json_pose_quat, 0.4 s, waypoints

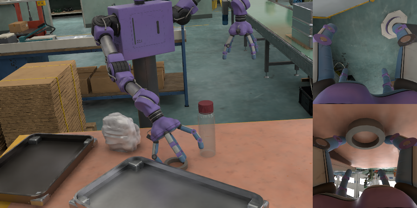R 920 -262 892, 59 24 -77, 24 86 45, 149, tips 0 -83 179, 85 0 179, 0 85 179, -85 0 179. L 444 406 1117, 0 0 -100, 0 -100 0, 195, tips 0 110 179, 110 0 179, 0 -110 179, -110 0 179. Camera 2055 -862 1626, -85 38 -36, 44 90 -9
{"right": {"position": [0.920, -0.262, 0.892], "rotation": [0.283, 0.187, 0.922, 0.187], "gripper": 0.149, "thumb": [0.000, -0.083, 0.179], "index": [0.085, 0.000, 0.179], "middle": [0.000, 0.085, 0.179], "ring": [-0.085, 0.000, 0.179]}, "left": {"position": [0.444, 0.406, 1.117], "rotation": [0.000, 1.000, 0.000, 0.000], "gripper": 0.195, "thumb": [0.000, 0.110, 0.179], "index": [0.110, 0.000, 0.179], "middle": [0.000, -0.110, 0.179], "ring": [-0.110, 0.000, 0.179]}}

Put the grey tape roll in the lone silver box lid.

{"right": {"position": [0.920, -0.262, 0.891], "gripper": 0.137, "thumb": [0.000, -0.089, 0.179], "index": [0.082, 0.000, 0.179], "middle": [0.000, 0.066, 0.179], "ring": [-0.066, 0.000, 0.179]}}
